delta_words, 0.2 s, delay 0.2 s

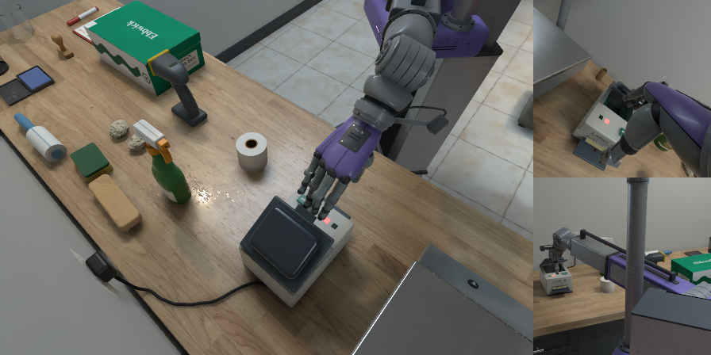R 111 483 296, -10 99 -10, -67 -14 -73, 93, tips 15 -10 122, 21 103 119, 4 101 124, -12 101 121, -28 102 98. Camera 643, -2 82 57, 100 3 0

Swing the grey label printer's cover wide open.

R left 38 up 47 near 40 tipaway 0t500500500m500510498r499505498
